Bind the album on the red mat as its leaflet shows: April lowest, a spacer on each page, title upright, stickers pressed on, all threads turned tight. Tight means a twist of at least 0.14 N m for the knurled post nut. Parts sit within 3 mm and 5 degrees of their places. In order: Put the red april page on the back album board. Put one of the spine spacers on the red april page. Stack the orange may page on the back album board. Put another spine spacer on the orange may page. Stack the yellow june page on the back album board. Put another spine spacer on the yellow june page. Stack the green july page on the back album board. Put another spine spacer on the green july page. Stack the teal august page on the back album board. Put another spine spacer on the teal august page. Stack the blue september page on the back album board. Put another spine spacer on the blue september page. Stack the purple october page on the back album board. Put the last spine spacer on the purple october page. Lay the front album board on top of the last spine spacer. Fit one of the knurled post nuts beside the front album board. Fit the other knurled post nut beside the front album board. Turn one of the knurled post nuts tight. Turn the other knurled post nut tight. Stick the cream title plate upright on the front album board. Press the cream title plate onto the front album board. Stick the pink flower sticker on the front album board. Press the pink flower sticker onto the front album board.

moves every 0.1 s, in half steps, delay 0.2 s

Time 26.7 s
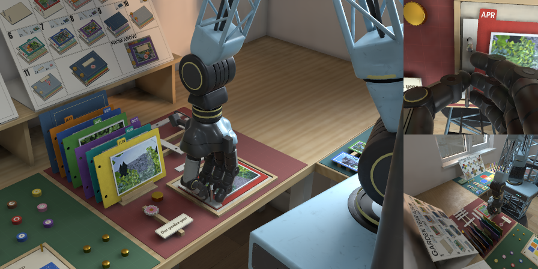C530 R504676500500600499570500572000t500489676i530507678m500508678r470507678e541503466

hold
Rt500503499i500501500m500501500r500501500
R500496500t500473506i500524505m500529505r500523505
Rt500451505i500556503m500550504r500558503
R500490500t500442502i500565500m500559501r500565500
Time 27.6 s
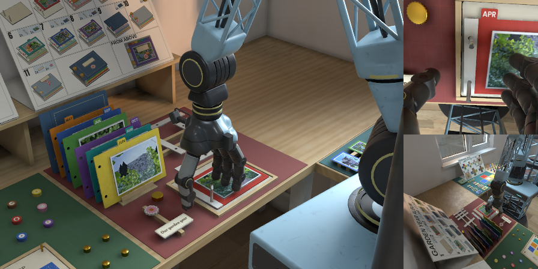C530 R504672500500600499570500571115t500432679i530572680m500569681r470572681e547500462

R446424504494470508500i500501500m500501500r500499500
R420434502492458512500
R404440504491450516500
R403440503490448517500
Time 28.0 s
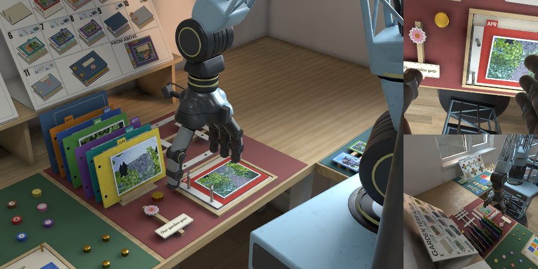C530 R497656500496600497559505581137t500420676i530580678m500580678r470580678e557497458

R404442505492448518500
R402446505492448518500
R398452503490446517500
R395460506490444517500
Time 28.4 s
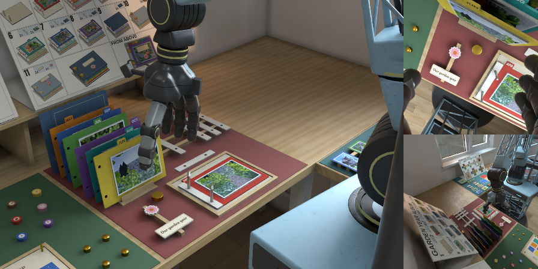C530 R479646500488599490530514594138t500418676i530580678m500579678r470580678e556498459

R390472506489444519500
R390482506489444519500
R390492506488444521500
R388500505490442522500
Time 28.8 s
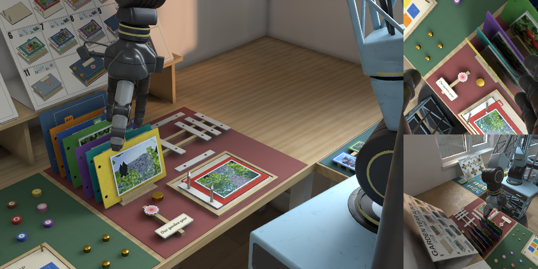C530 R458637501483596478490521597138t500418676i530580678m500579678r470580678e547501466

R388504505490442522500
R394508503491444520500
R417526500491458516500e440556565
R449544497495472511500
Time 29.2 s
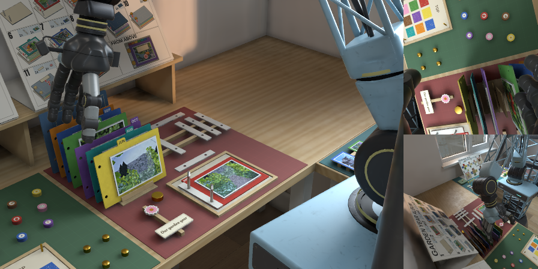C530 R436636501482592464449523583138t500418676i530580678m500579678r470580678e532510479

R484544502497486507500
R507532510
R521516518
R522506521
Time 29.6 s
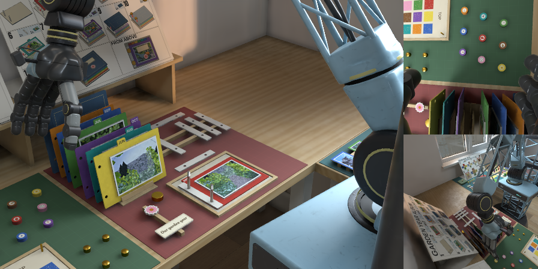C530 R424642501485589456430522568138t500418676i530580678m500579678r470580678e522519489

R522500520
R522500520
R514500513
hold
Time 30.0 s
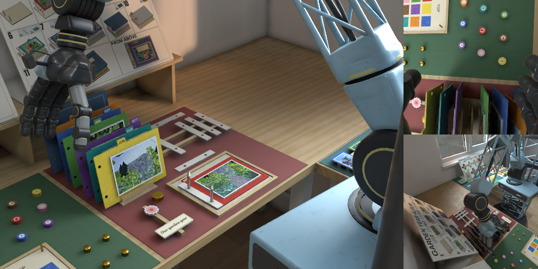C530 R428644505484588456430521568138t500418676i530580678m500579678r470580678e525519491

hold
hold
R495470502t500504500i500498500m500499500r500497500
R491442509t500507500i500495500m500495500r500494500
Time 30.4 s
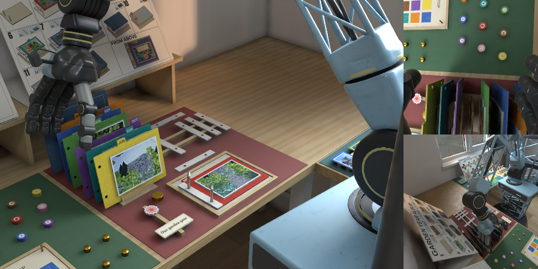C530 R429644506484588456430521568138t500418676i530580678m500579678r470580678e525519492

R511434533t500510500i500491500m500492500r500491500
R539452561497502503500t500510500i500490500m500490500r500490500
R559472585490508513500i500489500m500489500r500489500
R566486593482514525500t500506500i500489500m500489500r500488500
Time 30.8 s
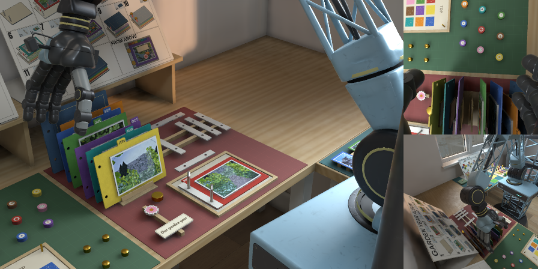C530 R430634511484589456430521568125t500426676i530573678m500573679r470573678e530516491

R569498596476520533500t500505500i500488500m500489500r500488500e552498545
R569502596475522537500t500506500i500488500m500489500r500488500e532504536
R566504593474522539500t500507500i500488500m500489500r500489500e525512542
R566506593474524539500t500509500i500489500m500489500r500489500e535524564
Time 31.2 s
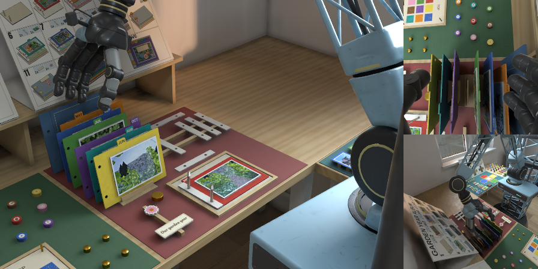C530 R443631529464578449434518573105t500432676i530560678m500560678r470559678e539515499

R565512595471524540500t500510500i500489500m500489500r500488500
R562520591471526542500t500510500i500488500m500488500r500488500
R552544576470526543500t500510500i500488500m500488500r500488500
R538568556470526543500t500510500i500488500m500488500r500488500
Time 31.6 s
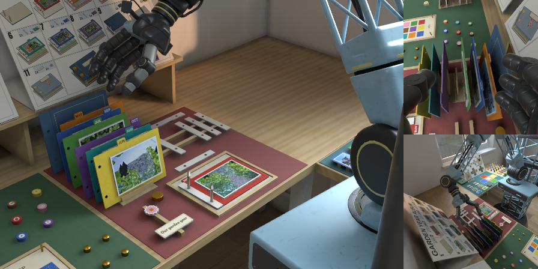C530 R454632545440558445441515579086t500440676i530548678m500549678r470547678e545519509

R519590530473524541500t500510500i500494500m500489500r500495500
R502600510477520536500t500511500i500495500m500494500r500495500e512602602
R494596493481516529500t500512500i500496500m500495500r500497500
R493586490483514523500t500512500
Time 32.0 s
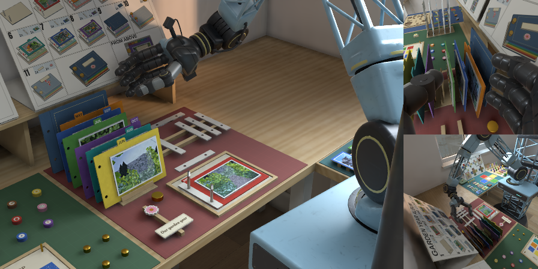C530 R461645558417523450452515586058t500452676i530535678m500534679r470534678e554539536

R496558494489510515500t500502500m500497500
R498528495495506506500t500510498i500493499m500494499r500493499
R499506497499502502500t500502500i500499500m500500499r500499500
Rt500502500
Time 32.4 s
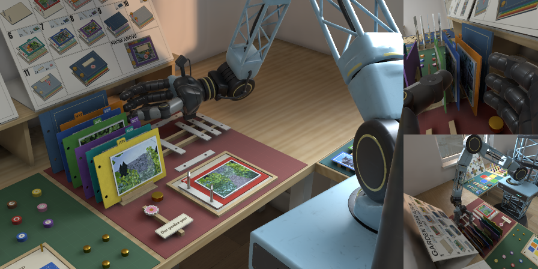C530 R460659557411506456457517589045t500462676i530531678m500530678r470531678e555553546

Rt500502500m500503500
Rt500511500i500506500m500506500r500506500
Rt500519497i500505500
Rt500519497r500504500
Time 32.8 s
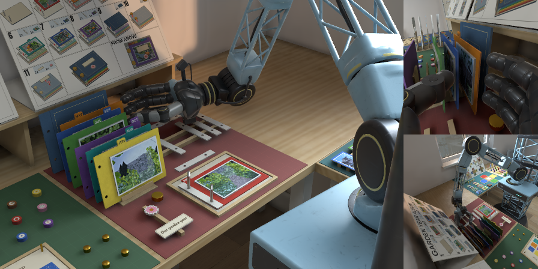C530 R460659557410506456457517589041t500466676i530530678m500530678r470530678e555553546

Rt500519496
Rt500517496
Rt500516496
hold
